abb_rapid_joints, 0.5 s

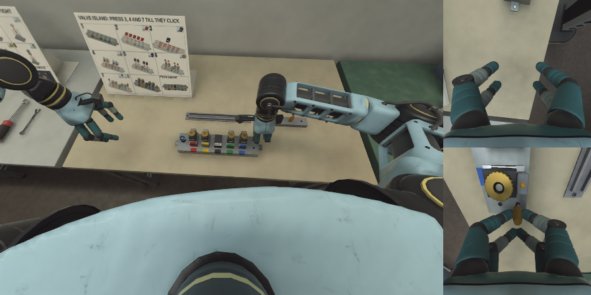R joints 58 51 -75 126 -113 100 -100, 359 -176 76, -2 -12 -99, 99 -15 0, 10, tips 19 -12 130, 19 13 131, -19 4 131, -19 -6 131. L joints 100 87 -101 119 101 -82 31, 388 321 166, 0 -22 -98, -100 2 0, 58, tips 19 37 131, 19 -37 131, -19 -36 131, -19 37 131. Torso joints 717. Base. Camera 111 -5 573, 39 -4 -92, -9 -100 0
T_ROB_R: MoveAbsJ [58.4,50.7,-75.0,125.5,-113.1,99.9,-100.1], vmax, fine, tool0;
T_ROB_R: g_MoveTo 9.7;
T_ROB_R: Set_thumb [18.6,-12.4,130.0];
T_ROB_R: Set_index [18.6,13.4,130.8];
T_ROB_R: Set_middle [-18.6,4.3,131.3];
T_ROB_R: Set_ring [-18.6,-5.8,131.1];
T_ROB_L: MoveAbsJ [100.0,86.6,-101.0,119.3,100.6,-82.2,30.5], vmax, fine, tool0;
T_ROB_L: g_MoveTo 57.7;
T_ROB_L: Set_thumb [18.6,37.1,131.2];
T_ROB_L: Set_index [18.6,-36.8,131.3];
T_ROB_L: Set_middle [-18.6,-36.3,130.8];
T_ROB_L: Set_ring [-18.6,36.8,131.0];
Set_torso [717.1];
Set_base [0.0,0.0,0.0];

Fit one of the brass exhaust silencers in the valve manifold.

T_ROB_R: MoveAbsJ [57.9,51.0,-75.3,125.1,-113.8,98.9,-100.6], vmax, fine, tool0;
T_ROB_R: g_MoveTo 0.0;
T_ROB_R: Set_thumb [18.7,2.0,123.3];
T_ROB_R: Set_index [18.6,-11.5,117.9];
T_ROB_R: Set_middle [-18.6,-21.4,115.3];
T_ROB_R: Set_ring [-18.6,20.2,115.2];
T_ROB_L: g_MoveTo 58.1;
T_ROB_L: Set_thumb [18.6,36.7,131.1];
T_ROB_L: Set_index [18.6,-36.6,131.3];
T_ROB_L: Set_middle [-18.6,-36.2,130.7];
T_ROB_L: Set_ring [-18.6,37.1,131.1];
Set_base [0.2,0.0,0.0];
